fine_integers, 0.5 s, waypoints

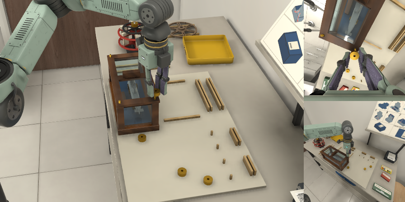R 663 19 174, 0 0 -100, 92 40 0, 24. Base. Camera 458 -913 891, 16 76 -62, 98 -20 0
66298,1946,17379,17224,26232,-29,2365,0,0,0

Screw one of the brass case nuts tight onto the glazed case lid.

66172,2623,16523,17084,26359,31,0,3,3,0
